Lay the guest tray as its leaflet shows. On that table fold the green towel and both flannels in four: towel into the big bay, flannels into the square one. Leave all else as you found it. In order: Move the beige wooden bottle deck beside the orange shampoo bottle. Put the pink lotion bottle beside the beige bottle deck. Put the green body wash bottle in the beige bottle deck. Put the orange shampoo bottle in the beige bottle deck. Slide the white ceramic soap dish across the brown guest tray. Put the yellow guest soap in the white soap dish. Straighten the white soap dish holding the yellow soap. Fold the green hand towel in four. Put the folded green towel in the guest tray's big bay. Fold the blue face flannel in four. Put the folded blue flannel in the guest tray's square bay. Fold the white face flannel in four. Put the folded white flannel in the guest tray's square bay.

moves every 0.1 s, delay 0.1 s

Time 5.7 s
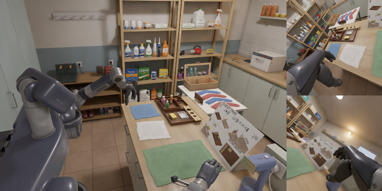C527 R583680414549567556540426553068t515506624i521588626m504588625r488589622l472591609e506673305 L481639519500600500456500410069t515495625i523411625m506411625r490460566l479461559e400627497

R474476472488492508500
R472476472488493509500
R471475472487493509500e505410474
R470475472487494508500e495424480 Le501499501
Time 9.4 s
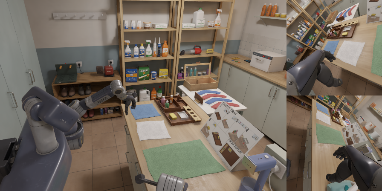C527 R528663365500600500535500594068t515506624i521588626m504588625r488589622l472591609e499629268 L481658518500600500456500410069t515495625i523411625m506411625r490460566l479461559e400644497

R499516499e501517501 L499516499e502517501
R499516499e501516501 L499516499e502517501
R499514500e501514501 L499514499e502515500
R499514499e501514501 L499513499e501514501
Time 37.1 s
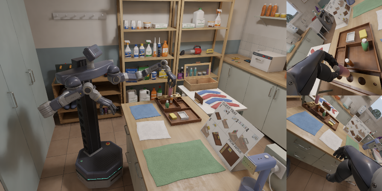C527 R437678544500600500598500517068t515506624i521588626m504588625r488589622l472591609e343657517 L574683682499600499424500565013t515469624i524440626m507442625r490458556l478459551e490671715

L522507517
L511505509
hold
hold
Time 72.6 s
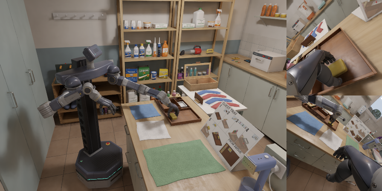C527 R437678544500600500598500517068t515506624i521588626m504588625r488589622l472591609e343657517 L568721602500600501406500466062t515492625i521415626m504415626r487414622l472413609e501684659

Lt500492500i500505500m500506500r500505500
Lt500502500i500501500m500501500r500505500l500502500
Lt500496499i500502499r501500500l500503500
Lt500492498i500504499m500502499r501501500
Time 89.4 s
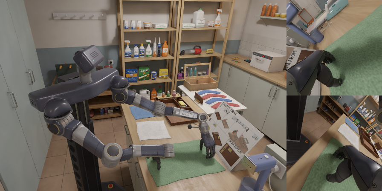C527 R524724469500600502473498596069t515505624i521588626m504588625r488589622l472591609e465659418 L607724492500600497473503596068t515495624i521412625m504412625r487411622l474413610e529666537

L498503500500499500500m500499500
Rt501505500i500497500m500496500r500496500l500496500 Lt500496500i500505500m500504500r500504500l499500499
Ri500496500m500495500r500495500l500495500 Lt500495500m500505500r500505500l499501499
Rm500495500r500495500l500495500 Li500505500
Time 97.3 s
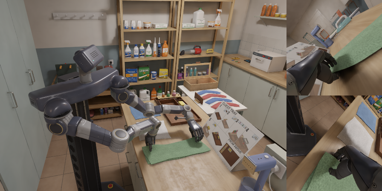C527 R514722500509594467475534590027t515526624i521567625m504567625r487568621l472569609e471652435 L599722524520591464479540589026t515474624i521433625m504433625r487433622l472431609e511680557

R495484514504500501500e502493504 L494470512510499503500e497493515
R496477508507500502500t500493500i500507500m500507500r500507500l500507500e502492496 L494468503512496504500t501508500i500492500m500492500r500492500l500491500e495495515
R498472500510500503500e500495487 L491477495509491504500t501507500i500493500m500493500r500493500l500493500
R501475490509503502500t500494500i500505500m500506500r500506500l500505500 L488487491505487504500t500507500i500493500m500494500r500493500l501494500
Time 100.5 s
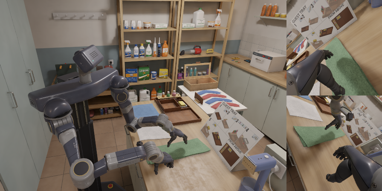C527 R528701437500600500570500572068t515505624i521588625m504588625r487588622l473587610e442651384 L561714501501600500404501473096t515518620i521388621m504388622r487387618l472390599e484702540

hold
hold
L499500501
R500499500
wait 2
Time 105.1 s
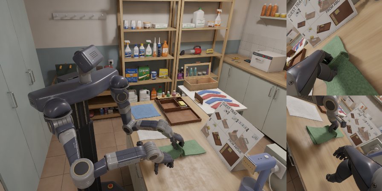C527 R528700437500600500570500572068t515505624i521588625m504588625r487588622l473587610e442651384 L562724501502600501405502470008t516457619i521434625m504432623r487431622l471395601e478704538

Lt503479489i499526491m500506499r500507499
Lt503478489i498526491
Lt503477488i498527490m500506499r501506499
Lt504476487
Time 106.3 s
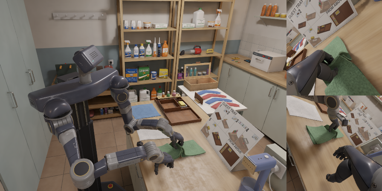C527 R529701437500600500570500572068t515505624i521588625m504588625r487588622l473587610e442651384 L562721501501600501405501470006t517459621i523438627m505438623r488440622l471395601e480703539

Lm500505498
hold
Lt503471485
L499496501m500506498
L499480503500500499500
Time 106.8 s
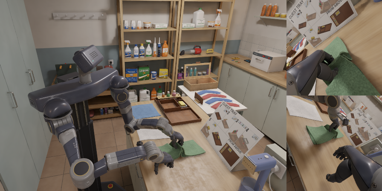C527 R528700437500600500570500572068t515505624i521588625m504588625r487588622l473587610e442651384 L561721501501600500405501470006t517459621i523438627m505438623r488440622l471395601e481703539

L498462505501501498500t503471484i496529488
L497454505502501498500
L497453505502501498500e533486507
L497454505e535483507
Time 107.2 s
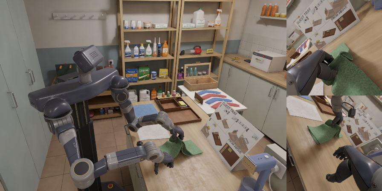C527 R528700437500600500570500572068t515505624i521588625m504588625r487588622l473587610e442651384 L561707503503600502404504471005t517458621i523437627m505438624r488440622l471395601e488701541

L497456506501501499500m500507497e533482504
L497467505501501499500e524486502
L497479505501500499500i496530487
L498483505501500498500e508496496
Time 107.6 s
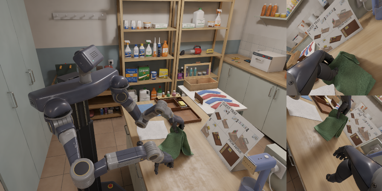C527 R529700437500600500570500572068t515505624i521588625m504588625r487588622l473587610e442651384 L560689505505600503404506473005t517458621i523437627m505438624r488440622l471395601e501694543

L499483504e499506474
L499484504501501499500e492513454
L495485510502501499500e488512450
L491481524503500498500e490507459
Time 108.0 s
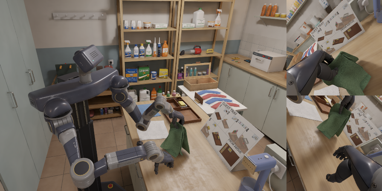C527 R529700437500600500570500572068t515505624i521588625m504588625r487588622l473587610e442651384 L560682507507600504404508474005t517458621i523437627m504438624r488440622l471395601e501695532

L489479537503501497500e493502473
L487486546503501496500e493503494
L487493549503501496500
L487495549503501496500
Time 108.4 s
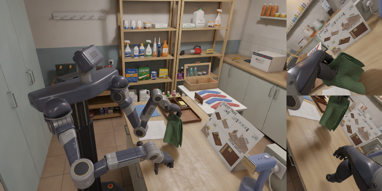C527 R528700437500600500570500572068t515505624i521588625m504588625r487588622l473587610e442651384 L556675522511599508404513475005t517458621i523437627m504438624r488440622l471395601e497698521

L487495548503502497500t503471484
L487495548504502497500
L486495548504501496500
L486496548503501496500
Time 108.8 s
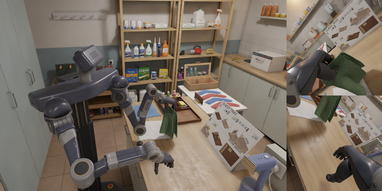C527 R529700437500600500570500572068t515505624i521588625m504588625r487588622l473587610e442651384 L551673544516598512404519479005t517458621i523437627m504438624r488440622l471395601e495699528

L486496547503501496500
L484497546503501495500
L481498544503501494500m500507497
L479499540503500491500
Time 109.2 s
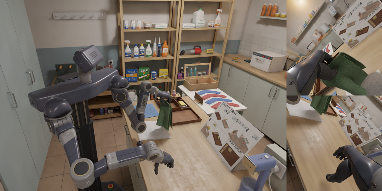C527 R529700437500600500570500572068t515505624i521588625m504588625r487588622l473587610e442651384 L546671565523596516405526481005t517458621i523437628m504438624r488440622l471395601e493700534

L478500537503500488500
L476500535503500487500
L476501534502500487500
L476501534502500487500
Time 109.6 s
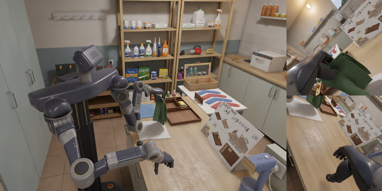C527 R529700437500600500570500572068t515505624i521588625m504588625r487588622l473587610e442651384 L537671582538590520410541483005t517457621i523437628m504438624r488440622l471395601e486702536

L478501530502500489500
L487500517502500494500
hold
hold
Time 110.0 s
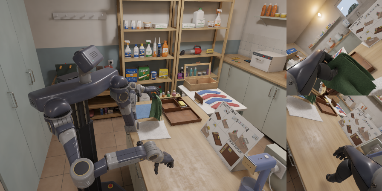C527 R528700437500600500570500572068t515505624i521588625m504588625r487588622l473587610e442651384 L529672595551583522417554485005t517457621i523436628m504438624r488439622l471395601e482703537

hold
hold
hold
hold
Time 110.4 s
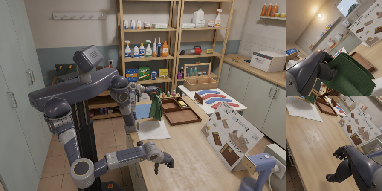C527 R529701437500600500570500572068t515505624i521588625m504588625r487588622l473587610e442651384 L529672594551583522417554485005t517457621i523436628m504438624r488439622l471395601e482703537

hold
hold
hold
hold
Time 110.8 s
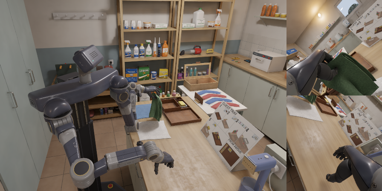C527 R529700437500600500570500572068t515505624i521588625m504588625r487588622l473587610e442651384 L529672594551583522417554485005t517457621i523436628m504438624r488439622l471395601e482703537

L498499500499500499500
hold
hold
L501508501500500500500
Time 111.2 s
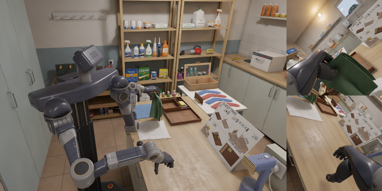C527 R529700437500600500570500572068t515505624i521588625m504588625r487588622l473587610e442651384 L529672594551583521418554484005t517457621i523436628m504438624r488439622l471395601e482703537

L505522502499501500500
L511527503498501501500
L517522505498500503500
L522516506499500504500
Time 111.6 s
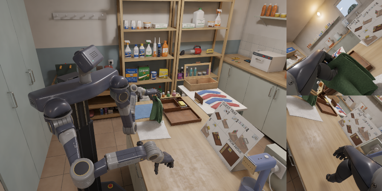C527 R528700437500600500570500572068t515505624i521588625m504588625r487588622l473587610e442651384 L532680595550584519417553484005t517457621i523436628m504438624r488439622l471395601e477705532

L525513507499500504500
L527510507499500505500
L528509507500500505500
L529508508500500505500
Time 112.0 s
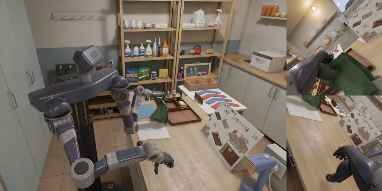C527 R529700437500600500570500572068t515505624i521588625m504588625r487588622l473587610e442651384 L544687598543588517413546483005t517457621i523437628m504438624r488439622l471395601e481704534

L530508508499500506500
L531507508499500506500
L531507508499500506500
L531507508499499506500
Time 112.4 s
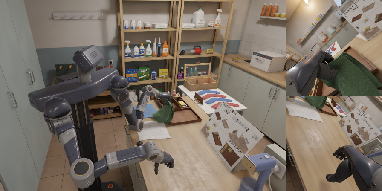C527 R529700437500600500570500572068t515505624i521588625m504588625r487588622l473587610e442651384 L558691602535592516409537483005t518458621i523437628m504438624r488440622l471395601e490700538

L531508508499499506500
L531509507499500506500
L530510507499500506500
L530511506499500507500
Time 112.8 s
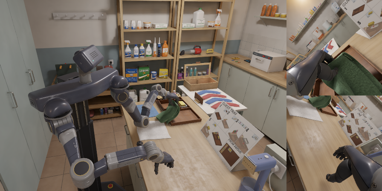C527 R529700437500600500570500572068t515505624i521588625m504588625r487588622l473587610e442651384 L572695605525596514405527482005t517458621i522437628m504438624r488440622l471395601e500695542

L530512506500500507500
L530513505500500507500t503470483
L529514505499500506500m500507497
L527515505499500506500
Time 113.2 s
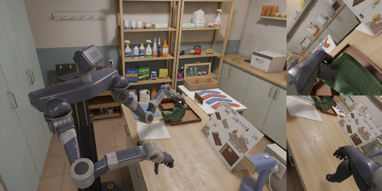C527 R529700437500600500570500572068t515505624i521588625m504588625r487588622l473587610e442651384 L585702608514598512403516482005t518458621i522437627m504438624r488440622l471395601e508688547

L525518505499500506500
L522520504499500505500
L518522503499499505500
L516523503499499504500
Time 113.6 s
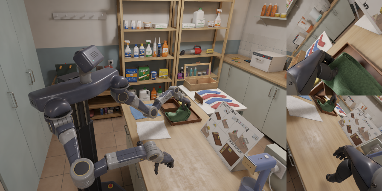C527 R529700437500600500570500572068t515505624i521588625m504588625r487588622l473587610e442651384 L597710610504599510402505482005t517458622i522438627m504439624r488440621l471395601e515679552

L515523503500500504500
L511516502500500503500
L503508500
hold
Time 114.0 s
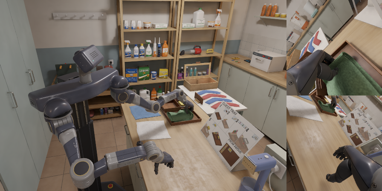C527 R528700437500600500570500572068t515505624i521588625m504588625r487588622l473587610e442651384 L604719611497600509402499481005t517458622i522437627m504439623r488440622l471395601e519671557

hold
hold
hold
hold
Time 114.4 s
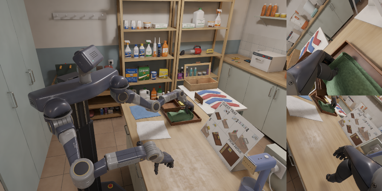C527 R528700437500600500570500572068t515505624i521588625m504588625r487588622l473587610e442651384 L604719612497600509402499481005t517458622i522437628m504439624r488440622l471395601e519671557

hold
L505502500
L512501502t502476488i497525490m500504499r500502499l500503502
L509499502t499498498i498507496m500495500r500493500l500510505
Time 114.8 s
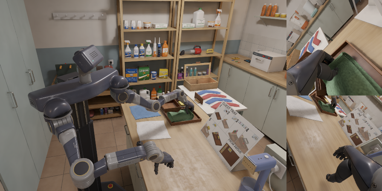C527 R528700437500600500570500572068t515505624i521588625m504588625r487588622l473587610e442651384 L605719612497600509402499481005t517459622i522437628m504438624r488440622l471395601e520669558

L503498501500500500500t499519502i500489498m500486501r500490500l500518507
Lt500525503i503486498m501485501r500484500l499514505
L498498499t499526502i502485498r500488500l501514503
L497496499t499521501i501491499l501509502
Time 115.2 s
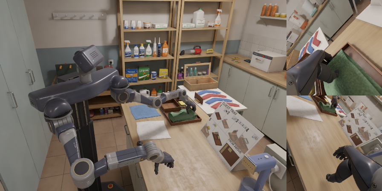C527 R529701437500600500570500572068t515505624i521588625m504588625r487588622l473587610e442651384 L608719612496600509402498481029t516472623i520429626m504427625r488430622l471411608e522664560

L497494499500500499500t499514500i500498500m500499500
L497483500499499495500t500504500i500502501l501503500
L497472500497497492500t500491500i500502501m500501500r500504500l501505500
L496467499496496490500t501478498i500506499m500504499
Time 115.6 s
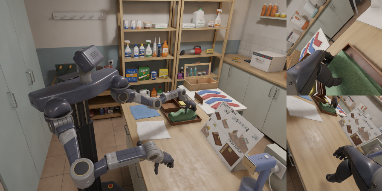C527 R529700437500600500570500572068t515505624i521588625m504588625r487588622l473587610e442651384 L608716612499600508402501481055t515492624i521421625m504422625r488422622l472420609e521667558

L492468498496497490500t502468494i499511498m500507498l500503500
L481474495498498493500t500501500i500499500m500499500r500497500l500497500
L469481491499498496500
L462490488t499517503
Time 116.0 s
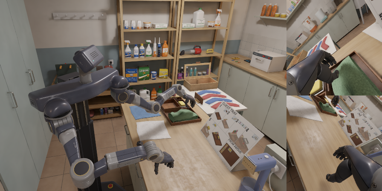C527 R529700437500600500570500572068t515505624i521588625m504588625r487588622l473587610e442651384 L604702611512599504404513476024t516467621i521429624m504427624r488426622l473423609e518674554

L458495488
L458498487
L460498488
L475499492
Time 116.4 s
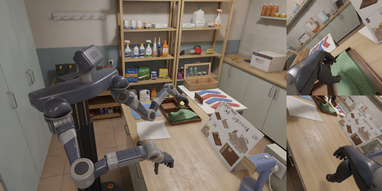C527 R529700437500600500570500572068t515505624i521588625m504588625r487588622l473587610e442651384 L587699606514599504404515475046t515483624i521423625m504423625r488422622l473420609e510686547

L491500497
hold
hold
hold
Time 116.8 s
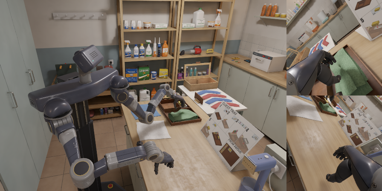C527 R529700437500600500570500572068t515505624i521588625m504588625r487588622l473587610e442651384 L581699604514599504404514475046t515484624i521423625m504423625r488422622l473420609e507689545

hold
L496501496500508500500t500497500i500504500m500503500r500503500l500503500
L495504493500516501500t501492499m500501500r500505500l500506500
L494505492500518502500t500496500i500503500m500502500r500503500l500502500
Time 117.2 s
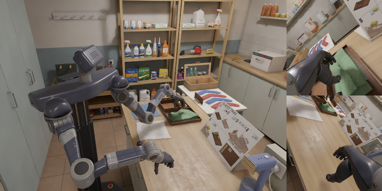C527 R529700437500600500570500572068t515505624i521588625m504588625r487588622l473587610e442651384 L581700603514599503403514480045t515483624i521423625m504423625r488423622l473421609e507689546

L494505491500518501500t500496500i500505500m500504500r500505500l500504500
L494505491500518501500t500498500i500505500r500505500l500504500
L494504490500518501500t500493500i500505500m500508500r500505500l500508500
L494504491500518501500t500497500i500505500m500504500r500505500l500504500
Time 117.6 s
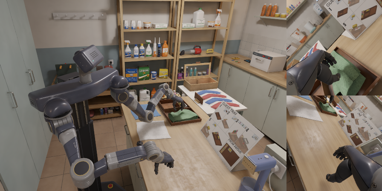C527 R529700437500600500570500572068t515505624i521588625m504588625r487588622l473587610e442651384 L579703599511599500401511507034t515478624i521429625m504427625r488429622l473426609e507688549

L494504491500518501500t500494500i500505500m500507500r500505500l500505500
L494504491500518501500t500497500i500505500r500505500l500505500
L494505491500518501500t500493500i500505500m500508500r500505500l500505500
L494505491500518501500t500492500i500505500m500504500r500505500l500506500
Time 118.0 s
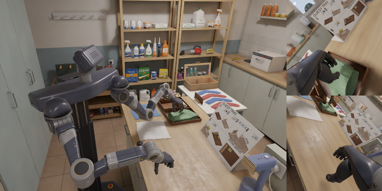C527 R529700437500600500570500572068t515505624i521588625m504588625r487588622l473587610e442651384 L576705595509600497407510534021t515472624i521435625m504435625r488435622l472433609e507686553

L494505491500518501500t499497500i500505500m500505500r500505500l500506500
L495506492500517501500t500497500i500505500m500505500r500505500l500506500
L495508494500514501500t500497500i500505500r500505500l500506500
L496513497500508501500i500506500m500505500r500505500l500506500
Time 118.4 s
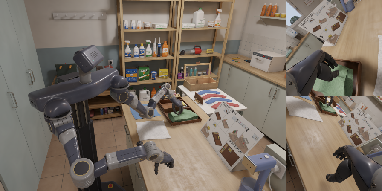C527 R529700437500600500570500572068t515505624i521588625m504588625r487588622l473587610e442651384 L574708591507600496419508559010t515466624i521441626m504441625r488441622l472440609e508684556

L497516499t500496500i500506500m500505500r500505500l500505500
L497518501t500496500i500505500m500505500r500505500
L497516503500500500500t500496500m500504500
L496509508t500496500
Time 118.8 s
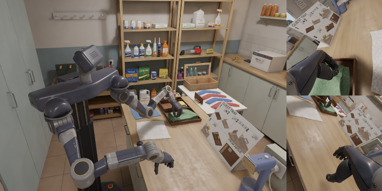C527 R529700437500600500570500572068t515505624i521588625m504588625r487588622l473587610e442651384 L573715591505600495424507564000t515462624i521448626m504447625r488447622l472447610e507684556

L495502513t500497499i500503499
L494498514t501484494i499512496m500504498r500504500l500504500
L493498514t503471485i498520491m500508495
L493499515t506462477i497525487m501511494
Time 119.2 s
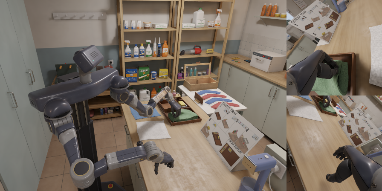C527 R529700437500600500570500572068t515505624i521588625m504588625r487588622l473587610e442651384 L572717595505600495424507565000t515459624i522449626m504450625r487449622l472448610e506683559

L493499515
L493499515t507466480r501507496
L493500515
L494501515t505466479r501504498
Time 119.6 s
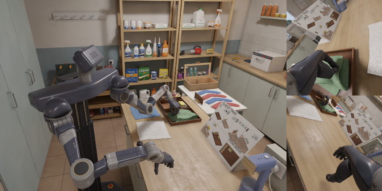C527 R528700437500600500570500572068t515505624i521588625m504588625r487588622l473587610e442651384 L570717602505600495424507565000t515455623i521450626m508450625r488454621l472451610e506680564

L495498515
L494498514
L493499514
L493500514
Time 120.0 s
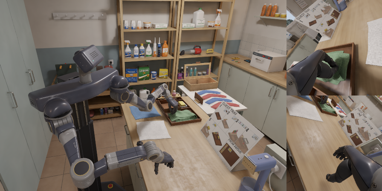C527 R529700437500600500570500572068t515505624i521588625m504588625r487588622l473587610e442651384 L568716608505600495424507565000t515454622i521449626m508450625r488457619l472451610e506676569

L495499514
L496492512500496499500
L497485508500492499500
L499478503500487500500
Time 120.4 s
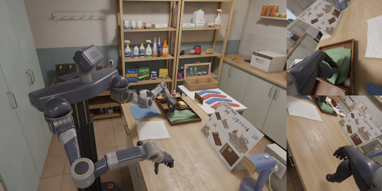C527 R529700437500600500570500572068t515505624i521588625m504588625r487588622l473587610e442651384 L566716615505600495422507563000t515454622i521449626m508450625r489458619l472451610e505673573

L501473499501484500500
L501471498501482500500i497522488r500496500l500496500
L501473498500483500500t505470482i498520490m497509495
L500483498499490500500t503478487i498516492m496506496r500496501
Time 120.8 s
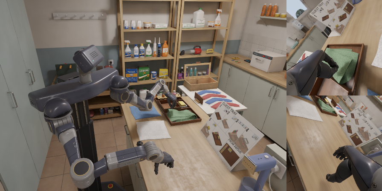C527 R529700437500600500570500572068t515505624i521588625m504588625r487588622l473587610e442651384 L566705615507600497410507543000t515454622i522449626m508450625r489457619l472450609e506677568

Lt501486492i499511495m497504498r499497501
L499499500t501495497i501507498m499501500r499497502
Lt501504500i502501500m500498501r499496502
Lt500505500
